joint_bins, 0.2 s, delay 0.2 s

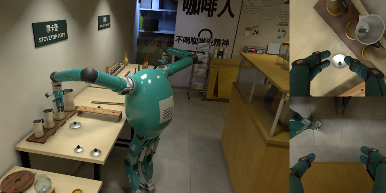R joints 95 137 -75 125 115 -97 66, 196 -491 1107, -1 -1 -100, 58 -82 0, 100, tips 0 -60 145, 12 58 146, -12 58 147. L joints 49 123 -59 99 -64 74 -20, 287 594 1026, -1 1 -100, 97 -23 -1, 30, tips 0 23 145, 12 -24 146, -12 -24 146. Torso joints 483. Base. Camera -1048 1248 1734, 60 -70 -39, -75 -66 5

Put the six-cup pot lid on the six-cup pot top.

128 128 128 128 128 128 128 204 128 128 128 128 128 128 128 128 128 121 122 128 152 114 112 154 68 128 128 128 128 128 128 128 128 128 128 128 128 128
